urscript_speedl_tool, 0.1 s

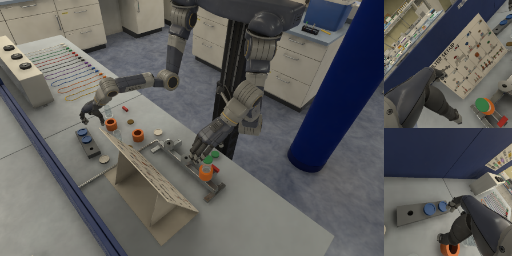R -443 781 855, 0 100 1, -99 0 13, 66, tips 15 6 125, 24 87 125, 6 87 125, -10 40 66, -22 39 60. L 78 602 536, 0 100 0, 88 0 48, 96, tips 15 12 123, 21 -106 124, 4 -106 125, -13 -107 122, -28 -104 102. Base. Camera 895, 3 68 73, 100 -4 0

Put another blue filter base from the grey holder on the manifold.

speedl(in_tool([0.112, 0.133, 0.003, 0.05, -0.09, -0.60]), a=5) # right
rq_move(79) # right
set_thumb([0.000, 0.000, 0.000]) # right
set_index([0.000, 0.000, 0.000]) # right
set_middle([0.000, 0.000, 0.000]) # right
set_ring([0.000, 0.000, 0.000]) # right
set_little([0.000, 0.000, 0.000]) # right
speedl(in_tool([0.000, 0.000, 0.000, 0.00, 0.00, 0.00]), a=5) # left
rq_move(0) # left
set_thumb([0.000, 0.000, 0.000]) # left
set_index([0.000, 0.000, 0.000]) # left
set_middle([0.000, 0.000, 0.000]) # left
set_ring([0.000, 0.000, 0.000]) # left
set_little([0.000, 0.000, 0.000]) # left
set_base([0.000, 0.000, 0.00])
